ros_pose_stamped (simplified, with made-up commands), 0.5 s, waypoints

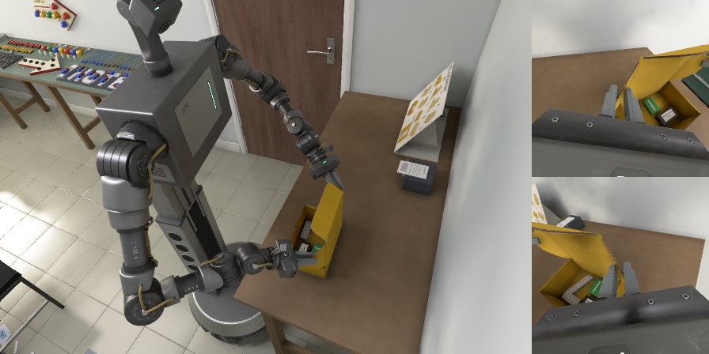R 481 -159 969, 78 44 -45, 50 -87 0, 13. L 511 151 969, 67 -59 -45, -66 -75 1, 14. Base. Camera 622 -677 1944, -30 62 -73, 94 30 -13
right_pose: {position: {x: 0.4807, y: -0.1588, z: 0.9694}, orientation: {x: -0.822, y: -0.218, z: -0.508, w: 0.135}}
right_gripper: {position: 0.0127}
left_pose: {position: {x: 0.5114, y: 0.1508, z: 0.9688}, orientation: {x: 0.797, y: -0.299, z: 0.491, w: 0.187}}
left_gripper: {position: 0.0139}
base: {forward: 0.0000, left: 0.0000, turn_left: 0.000}

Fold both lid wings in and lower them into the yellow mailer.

right_pose: {position: {x: 0.4593, y: -0.1407, z: 0.9677}, orientation: {x: -0.866, y: -0.135, z: -0.476, w: 0.076}}
right_gripper: {position: 0.0059}
left_pose: {position: {x: 0.4871, y: 0.1376, z: 0.9679}, orientation: {x: 0.847, y: -0.223, z: 0.467, w: 0.121}}
left_gripper: {position: 0.0062}
